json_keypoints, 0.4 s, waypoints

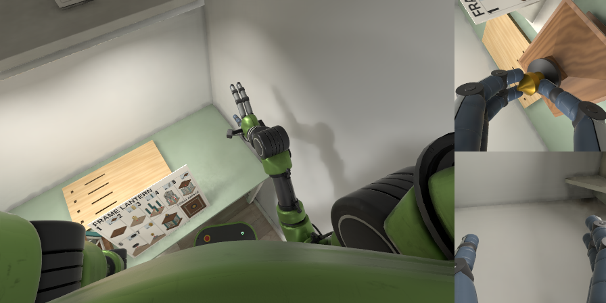R 529 -100 485, 96 25 -7, 7 2 100, 126, tips 0 -75 146, 12 74 147, -12 74 147. L 125 617 275, 57 -31 -76, -67 35 -65, 16, tips 0 18 145, 12 -16 146, -12 -15 146. Base. Head -8 64. Camera 92 -7 1017, 43 -6 -90, -14 -99 0
{"right": {"points": [412.8, -130.1, 493.7, 523.2, -101.0, 411.9, 533.8, -98.1, 557.6], "thumb": [0.0, -74.9, 145.6], "index": [11.5, 73.7, 146.7], "middle": [-11.5, 73.7, 146.7]}, "left": {"points": [56.2, 653.6, 365.6, 112.8, 623.0, 262.7, 137.3, 610.3, 286.4], "thumb": [0.0, 17.7, 144.8], "index": [11.5, -16.3, 146.2], "middle": [-11.5, -15.3, 145.7]}, "base": [0.0, 0.0, 0.000], "head": [-0.138, 1.118]}

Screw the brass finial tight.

{"right": {"points": [412.9, -129.9, 493.8, 523.3, -100.7, 411.9, 533.9, -98.0, 557.6], "thumb": [0.0, -74.8, 145.6], "index": [11.5, 73.6, 146.8], "middle": [-11.5, 73.6, 146.8]}, "left": {"points": [70.7, 672.0, 366.5, 120.3, 624.1, 267.7, 132.2, 612.8, 281.5], "thumb": [0.0, -9.0, 131.0], "index": [11.5, 5.4, 136.3], "middle": [-11.5, 5.2, 136.2]}, "base": [0.0, -0.1, 0.000], "head": [-0.139, 1.115]}
